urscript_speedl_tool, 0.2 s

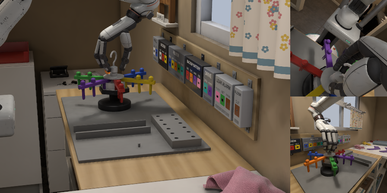R -118 408 1814, 0 100 1, -98 0 -22, 34, tips 20 38 176, 30 92 178, 6 94 178, -17 89 173, -39 92 155. Base. Camera 583, 0 28 96, 100 0 0

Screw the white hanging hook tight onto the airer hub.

speedl(in_tool([-0.006, -0.009, -0.001, 0.01, -0.01, -1.47]), a=5)
rq_move(175)
set_thumb([0.000, 0.000, 0.000])
set_index([0.000, -0.004, 0.003])
set_middle([-0.001, 0.002, 0.004])
set_ring([0.000, 0.008, 0.000])
set_little([0.000, 0.011, 0.000])
set_base([0.000, 0.000, 0.00])
